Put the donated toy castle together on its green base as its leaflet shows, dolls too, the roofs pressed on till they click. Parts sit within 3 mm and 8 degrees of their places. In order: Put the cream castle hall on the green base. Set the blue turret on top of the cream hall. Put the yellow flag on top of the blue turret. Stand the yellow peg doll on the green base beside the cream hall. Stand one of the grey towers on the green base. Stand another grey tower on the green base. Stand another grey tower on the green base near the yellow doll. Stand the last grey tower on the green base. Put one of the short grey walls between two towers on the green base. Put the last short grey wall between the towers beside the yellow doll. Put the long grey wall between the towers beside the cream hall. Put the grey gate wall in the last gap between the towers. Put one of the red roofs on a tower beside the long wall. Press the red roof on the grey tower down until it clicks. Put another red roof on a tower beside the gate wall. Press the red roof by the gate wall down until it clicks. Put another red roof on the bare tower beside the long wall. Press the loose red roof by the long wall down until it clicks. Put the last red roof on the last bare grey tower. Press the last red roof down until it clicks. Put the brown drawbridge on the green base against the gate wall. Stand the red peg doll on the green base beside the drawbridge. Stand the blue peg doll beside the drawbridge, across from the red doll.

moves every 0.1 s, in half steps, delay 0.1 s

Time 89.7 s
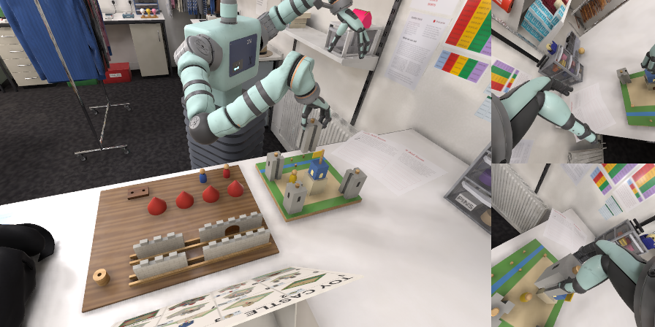C540 R556594407499600500595501532033t513516604i518561605m503561605e474593398 L580553451500600500418500557080t513510603i518411604m503410605e580513537

R585514563e579510537
R577536559e567524545
R567558553500498498500
R549580539
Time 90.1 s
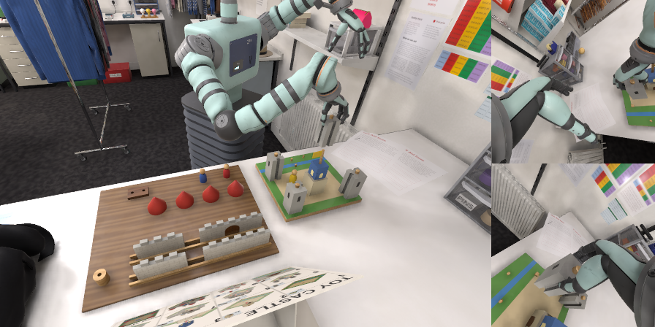C540 R574600420499600500595501533033t513516604i518561605m503561605e491594405 L580553451500600500418500557080t513510603i518411604m503410605e580512537

R532590526
R516584516
R506570508
R502550504
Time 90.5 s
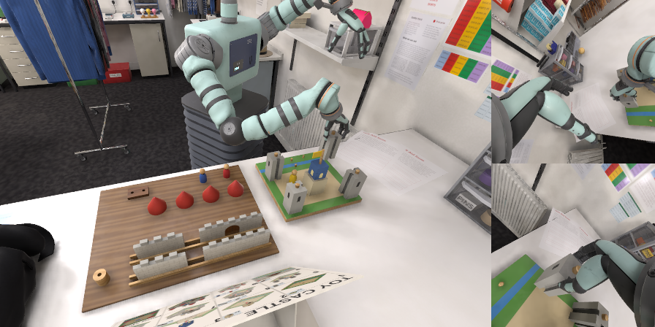C540 R580618424500600500594500533033t513516604i518561605m503561605e494605413 L580553451500600500418500557080t513510603i518411604m503410605e580512537

R500530504e498522516
R498514504
hold
Rt500511498m501495499
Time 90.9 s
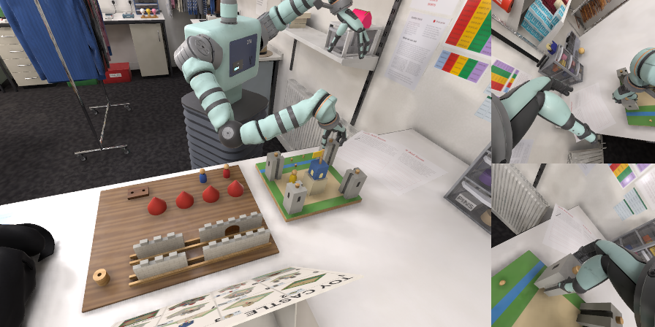C540 R581625425500600500594500533033t513516604i518561605m503561605e493610416 L580553451500600500418500557080t513510603i518411604m503410605e580513537

hold
hold
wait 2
R498496500
hold
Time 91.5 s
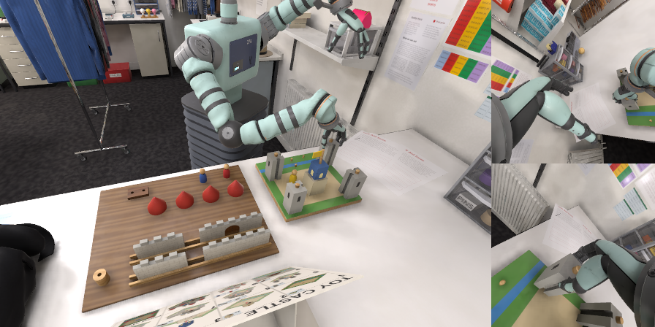C540 R580625425500600500594500533033t513516604i518561605m504561605e493610416 L580553451500600500418500557080t513510603i518411604m503410605e580513537

hold
hold
R500498504
R502502504500502500500
R502504504
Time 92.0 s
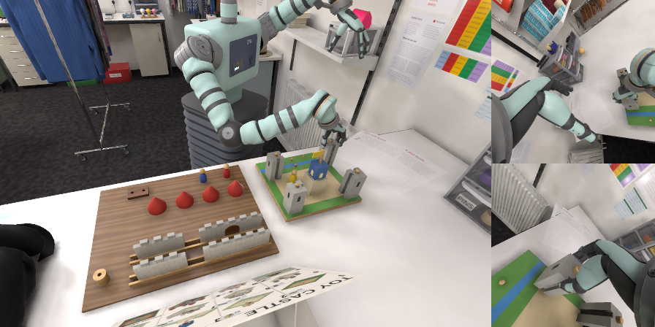C540 R581625425500600500594500533033t513516604i518561605m504561605e493610416 L580553451500600500418500557080t513510603i518411604m503410605e580513537

R500506504
R498508502
R498508502
R498508502
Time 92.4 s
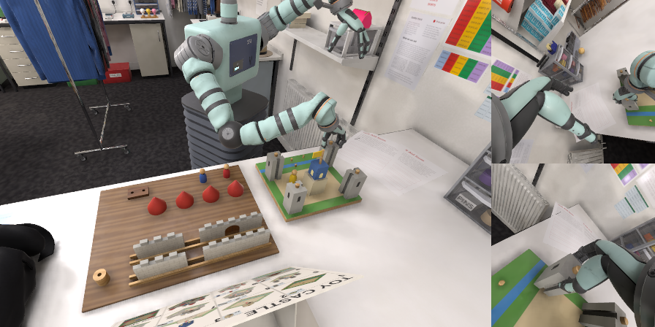C540 R581627425500600500595500532033t513516604i518561605m504561605e493611417 L580553451500600500418500557080t513510603i518411604m503410605e580513537

R498508502
R500504502
R500500502
hold
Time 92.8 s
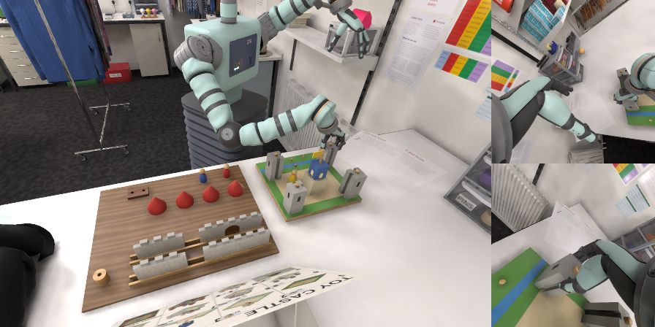C540 R581629425500600500595500532033t513515604i518561605m504561605e492612417 L580553451500600500418500557080t513510603i518411604m503410605e580513537

R500500502
hold
Rt500507499i500496499m500497499
R500498502t500501500i500499500m500499500
R500496502t500499500i500501500m500501500
Rt500499500i500502500m500502500
Rt500498500i500503500m500503500
Rt500498500i500503500m500503500
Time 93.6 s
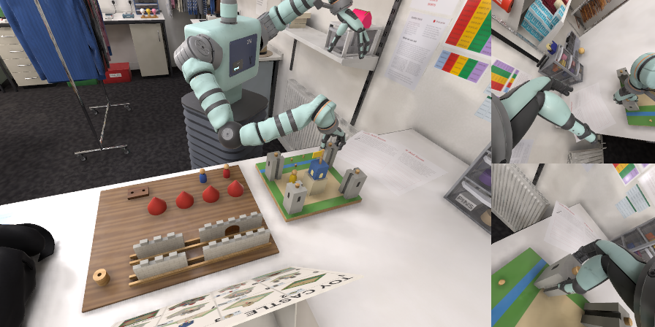C540 R581629425500600500595500532036t513513604i518561605m504562605e492611417 L580553451500600500418500557080t513510603i518411604m503410605e580513537

Rt500493500i500508500m500508500
R498494502t499490500i500509500m500509500
R498486502t499490500
R498472502
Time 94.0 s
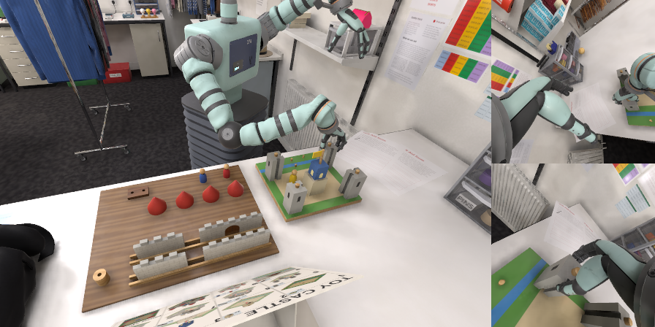C540 R581629425500600500595500532049t513508605i518569605m504569605e492611417 L580553451500600500418500557080t513510603i518411604m503410605e580513537

R496454502498504500500t500501500
R494428502498512502500t501504500
R490406500496520502500e518454476
R480396496494524502500e514448472
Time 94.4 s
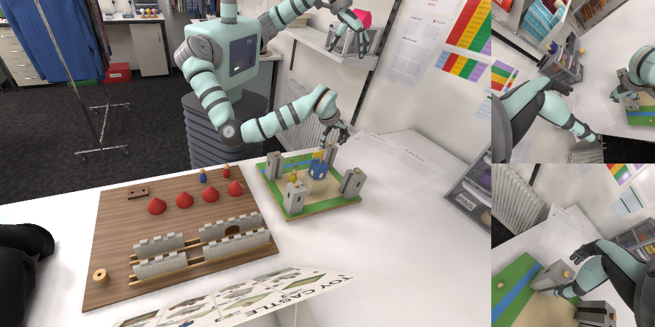C540 R581619425500600499596501528056t512504605i518572605m504572605e494607414 L580553451500600500418500557080t513510603i518411604m503410605e580513537

R466406490494524504500t500501500
R448434481494522504500
R430464473496522502500
R414494465496524504500
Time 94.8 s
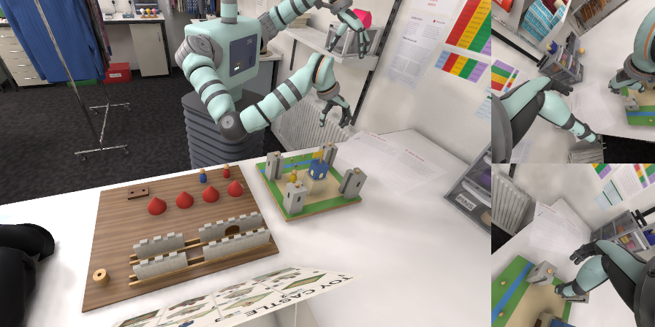C540 R573600422497600495599503511054t513506604i518572605m504572605e493596406 L581553451500600500418500557080t513510603i518411604m503410605e580513537

R407510459496526504500e416506469
R403518457494526504500e410508475
R401518455494526506500e404504479
R403518455494528506500e402498483
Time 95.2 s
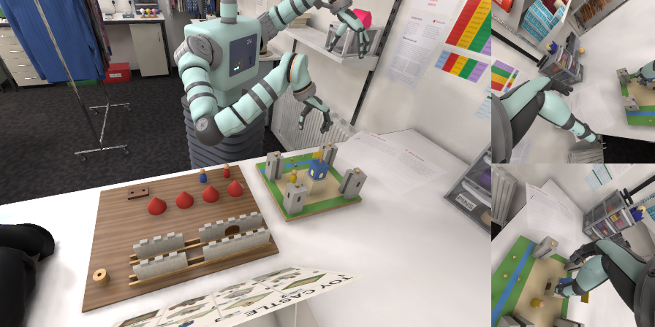C540 R554601413495600492600504491054t513506604i518572605m504572605e475597399 L580553451500600500418500557080t513510603i518411604m503410605e580513537

R403518453494528506500e400496491
R405520449494528506500e400496497
R407518449494526506500e402496505
R407518447494526506500e404494511
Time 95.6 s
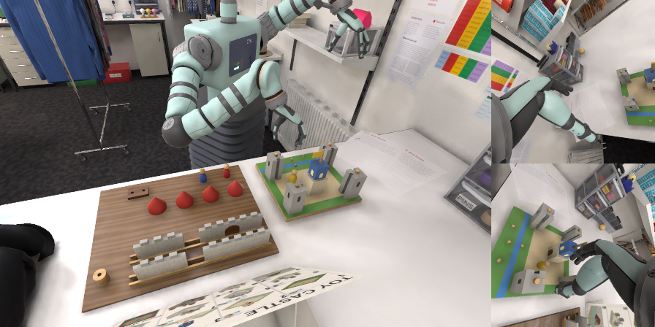C540 R535605403491599489596506473054t513506604i518572605m504572605e452596397 L580553451500600500418500557080t513510603i518411604m503410605e580513537

R407518443494528506500e408498519
R407520443494528504500e414506529
R409518441494528504500e422506533
R411518439492528506500e432508533
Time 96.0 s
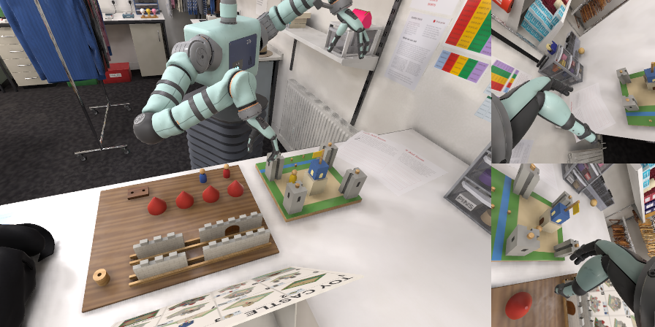C540 R513610389486598488587506451054t513506604i518572605m504572605e432597402 L580553451500600500418500557080t513510603i518411604m503410605e580513537

R413518437492528506500e441512535
R413518435494528506500e449518537
R413518433494528506500e459518535
R415520431492528506500e468518534
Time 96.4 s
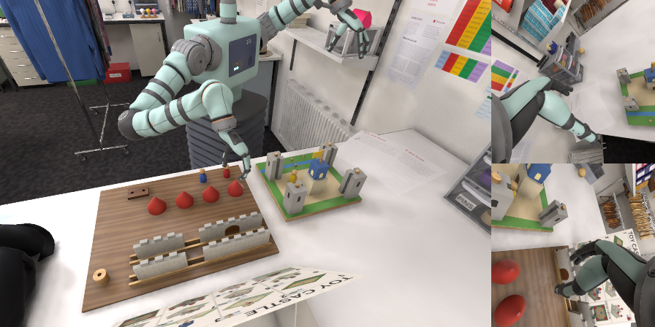C540 R493614374481597487575506434054t513506604i518572605m504572605e419600409 L580553451500600500418500557080t513510603i518411604m503410605e580513537

R417518429492528506500e476516528
R417518429492528506500e482514524
R419520427492528506500e488514518
R421518425492528504500e494510512
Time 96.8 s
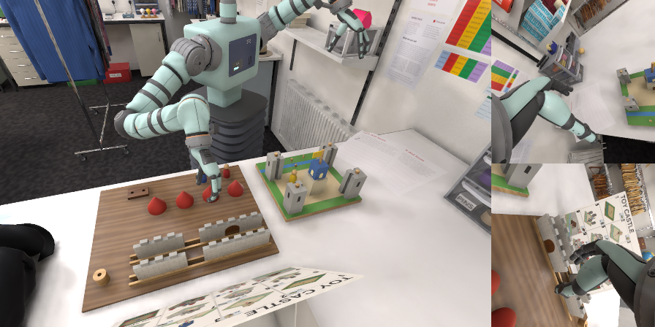C540 R475618359475596487560505420054t513506604i518572605m504572605e413603416 L580553451500600500418500557080t513510603i518411604m503410605e580513537

R423518425492528504500e500508506
R425518427492526506500
R433520433492524506500
R447522447494518504500
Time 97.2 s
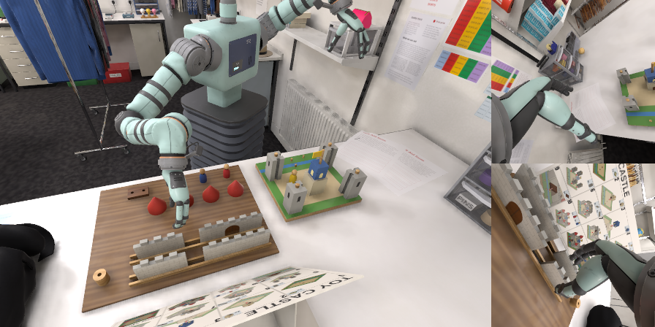C540 R459623342470595489542502409054t513506604i518572605m504572605e413604417 L580553451500600500418500557080t513510603i518411604m503410605e580513537

R464522467496510502500
R480522486
R492518498498502502500
hold
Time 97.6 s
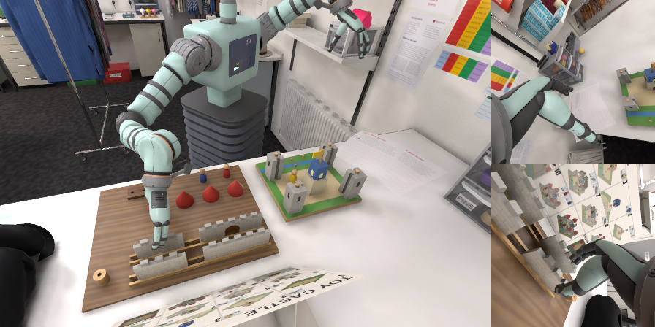C540 R451628333468594489533501406054t513506604i518572605m504572605e414605416 L580553450500600500418500557080t513510603i518411604m503410605e580513537

hold
hold
R500506504t500504500i500495500m499496500
R500518504t500505500m499495500
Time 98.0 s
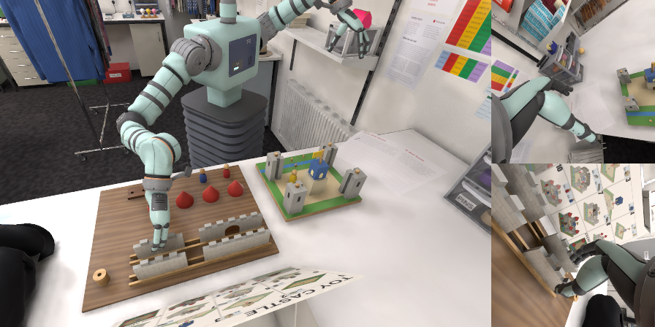C540 R451629333468594489533500406054t513506604i518572605m504572605e414605417 L580553451500600500418500557080t513510603i518411604m503410605e580513537

R500528502t500505500i500495500m500495500
R500534502500502500500t500505500i500495500m500495500
R502526504t500504500i500495500m500495500
R502514502t500504500i500495500m500495500
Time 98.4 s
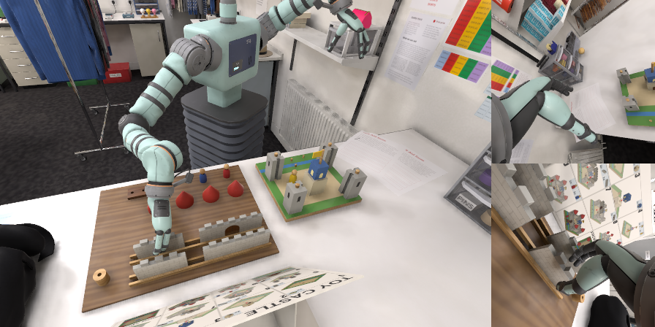C540 R451635333467594489533500405044t513511605i518567605m503567605e414608418 L580553451500600500418500557080t513510603i518411604m503410605e580513537

Rt500504500i500495500m500495500
Rt500504500i500495500m500495500
R498496504t500504500i500495500m500495500
Rt500504500i500495500m500495500
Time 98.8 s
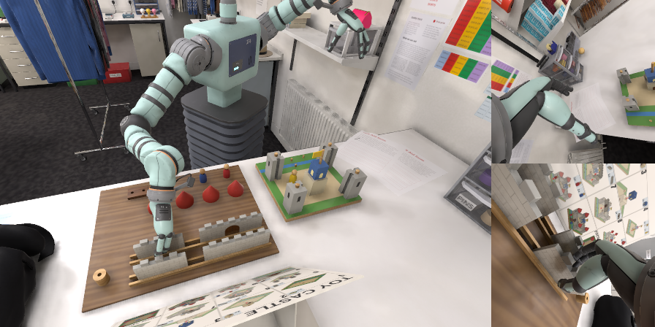C540 R451638333467594489532500405033t513516605i518560605m503561605e415609418 L580553451500600500418500557080t513510603i518411604m503410605e580513537

Rt500504500i500495500m500495500
Rt499505500i500495500m500495500
Rt499505500i500495500m500495500
Rt500505500i500495500m500495500
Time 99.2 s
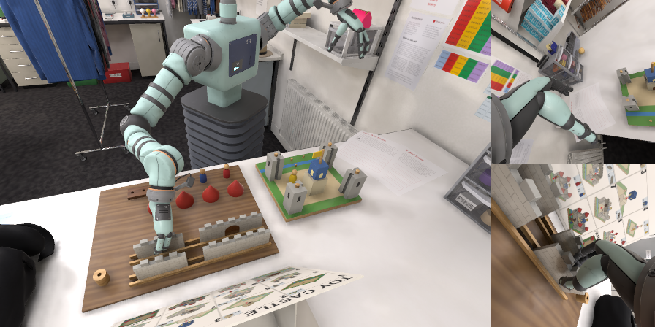C540 R451638333467594489532500405020t513521605i518554605m503554605e415609418 L580553451500600500418500557080t513510603i518411604m503410605e580513537

Rt500505500i500495500m500495500
Rt500505500
Rt500505500
Rt500504499i499497499m500498499
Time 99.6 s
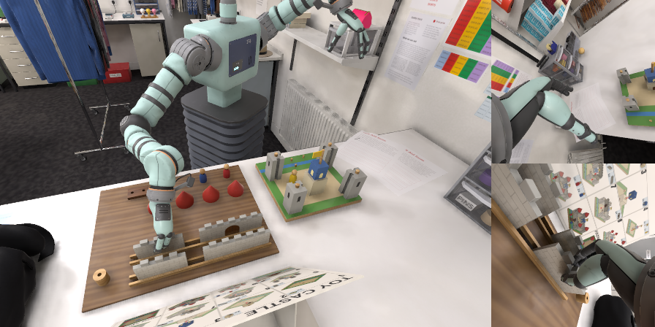C540 R451638333467594489532500405009t513527605i518548606m503548606e415609418 L580553451500600500418500557080t513510603i518411604m503410605e580513537

Rt501510496i499493497m500496498
Rt501513495i499490496m500495497
Rt501511496i500492497m500496498
Rt501513496i500491497m501495498
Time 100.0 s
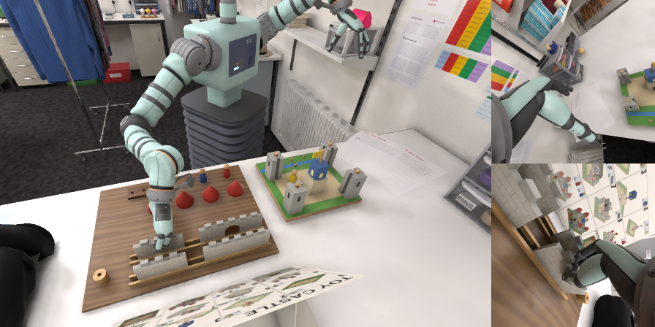C540 R451638333467594489532500405006t513529604i517547605m503547605e415609418 L580553451500600500418500557080t513510603i518411604m503410605e580513537

R500496504t501514495i499490496
hold
Rm500495498
Rt501513496i500491497
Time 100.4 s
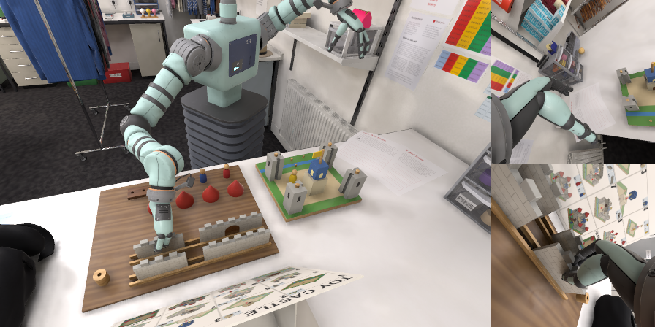C540 R451638333467594489532500405005t513529604i517546605m504547605e415609418 L580553451500600500418500557080t513510603i518411604m503410605e580513537

Rt501512496
R502496504i500492497m500496498
Rt501511496i499493497
Rt501510497
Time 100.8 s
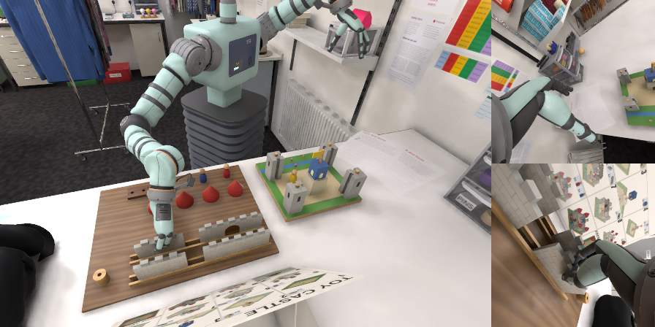C540 R451638333467594489532500405006t513529604i519546605m504547605e415609418 L580553451500600500418500557080t513510603i518411604m503410605e580513537

Ri499494498m500497499
hold
R498488502
R498474502
R502456506
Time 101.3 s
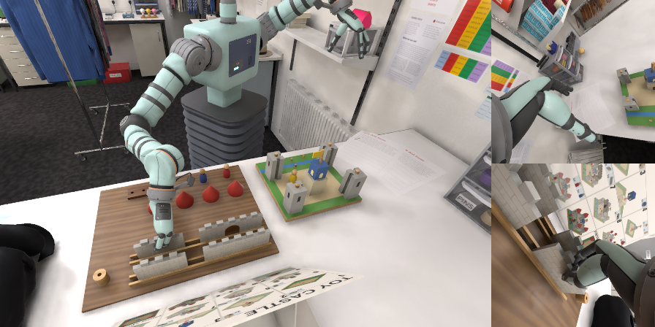C540 R451637333467594489532500405006t513528604i518547605m503547605e415608418 L580553451500600500418500557080t513510603i518411604m503410605e580513537

R506440508t501509498
R520434520500494500500t501508498
R543436543500482500500i499494498
R561444559500476500500t501507498i499495498m500497499
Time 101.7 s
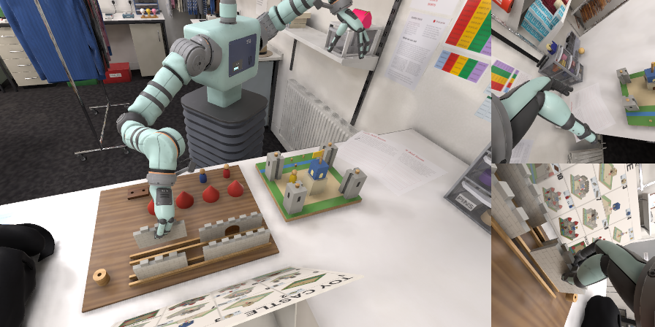C540 R455625336468594488536500407006t513528605i518546605m503547605e414605416 L580553451500600500418500557080t513510603i518411604m503410605e580513537

R569452569500474500500i500496498m500498499
R575458573500472500500t500506498
R577464573502470500500
R577466571502470498500
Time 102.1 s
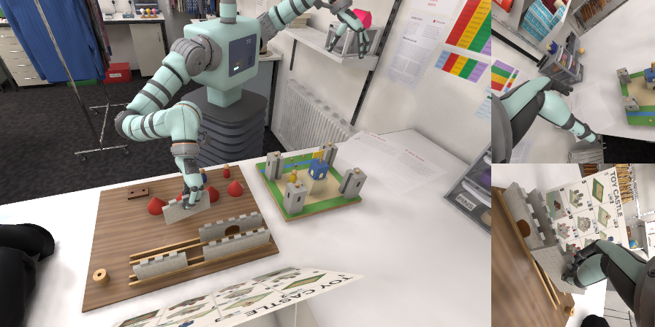C540 R468616348470594481551499414006t513528605i518547605m503547605e413603415 L580553451500600500418500557080t513510603i518411604m503410605e580513537

R579466573502472498500t501509497i499495498
R579468573502472500500t501510497i499494498m500497499e524482472
R581468569502470500500t501511497i499493498e532482468
R583468567502470498500i499492497m500496498e539476465
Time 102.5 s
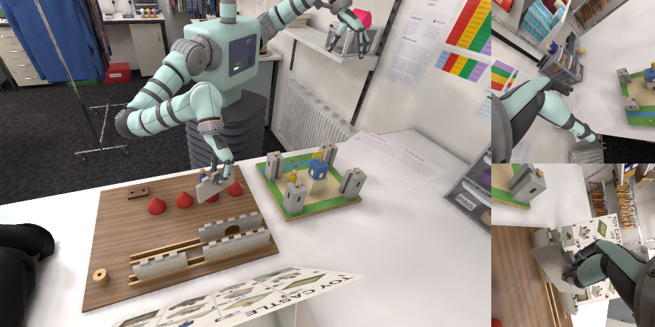C540 R485610363475594476569500427006t513528604i518547605m503547605e417599410 L580553451500600500418500557080t513510603i518411604m503410605e580513537

R585468565502470498500e547474463
R587468563502470498500t501510497i500493497e557474461
R589466559500472498500t501509497i500494498e567476461
R591466557500472498500m501497499e578482465
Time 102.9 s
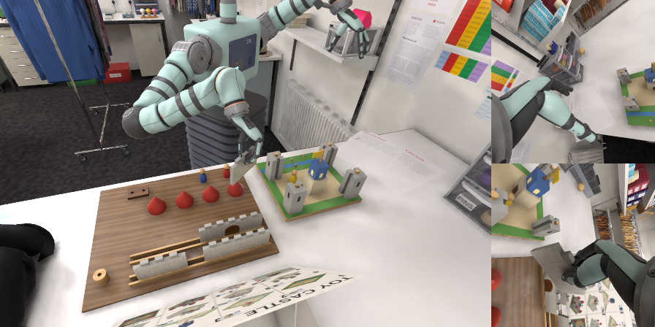C540 R506603378481594471584500446006t513528604i518546605m503547605e427593402 L580553451500600500418500557080t513510603i518411604m503410605e580513537

R593466553502470500500t500508497i499495498e586484469
R595466551502470498500e592492477
R595468549502470498500e598500485
R595466545500470498500t501510497i500493498e600500491
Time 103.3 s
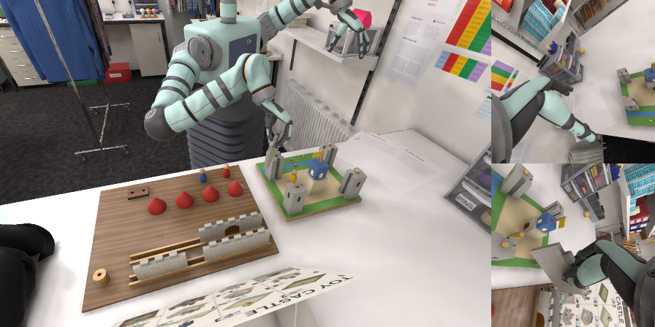C540 R527596389487594468594501465006t513528604i517546605m504547605e445589395 L580553451500600500418500557080t513510603i518411604m503410605e580513537

R597466543500470498500t501512496i500492497m500496498e602502499
R599468541500470498500t501513496
R599468537500470498500
R600472535500470498500t501512496
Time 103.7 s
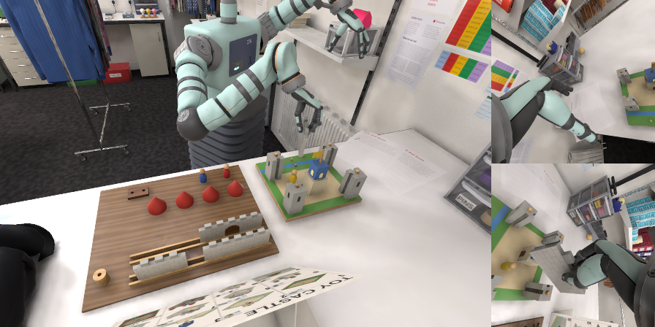C540 R548590397494594466599501486006t513528604i518546605m504547605e467588395 L580553451500600500418500557080t513510603i518411604m503410605e580513537

R602478535500470498500
R602492535500470498500e591510537
R602510535500470498500
R592534531500470498500
